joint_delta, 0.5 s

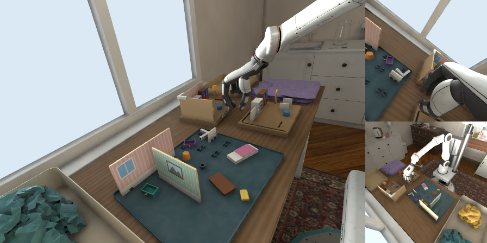R joints 26 2 116 20 33 -53, 589 -177 126, 1 -2 -100, 100 -4 2, 18, tips 21 47 177, 34 86 178, 9 86 178, -14 57 94, -31 56 84. Torso joints 357. Base. Camera 267 529 486, 60 -65 -47, -78 -61 -14

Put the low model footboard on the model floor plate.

R358540481345435795499i500500500r500500499l500500500 B500500500
